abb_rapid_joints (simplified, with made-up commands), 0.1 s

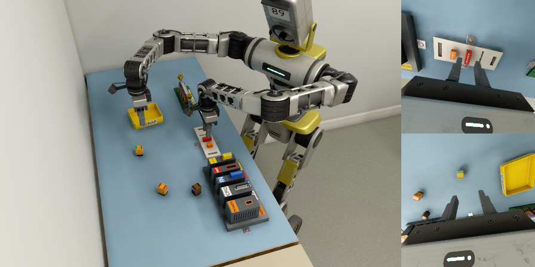R joints 95 50 -85 80 -88 99 -118, 511 -315 1023, 0 0 -100, -54 -84 0, 48. L joints 97 -15 -104 84 99 -75 64, 318 -153 917, 0 0 -100, -54 -84 0, 29. Torso joints 411. Base. Camera 1132 519 1883, -55 -48 -68, -66 75 0
T_ROB_R: MoveAbsJ [95.3,50.4,-85.5,79.9,-88.1,99.0,-117.9], v10, fine, tool0;
T_ROB_R: g_MoveTo 47.6;
T_ROB_L: MoveAbsJ [97.4,-15.2,-103.9,83.6,99.2,-75.4,64.0], v10, fine, tool0;
T_ROB_L: g_MoveTo 28.7;
Set_torso [411.0];
Set_base [0.0,0.0,0.0];

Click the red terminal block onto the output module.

T_ROB_L: MoveAbsJ [96.9,-15.2,-104.3,83.6,98.8,-75.0,64.1], v30, fine, tool0;
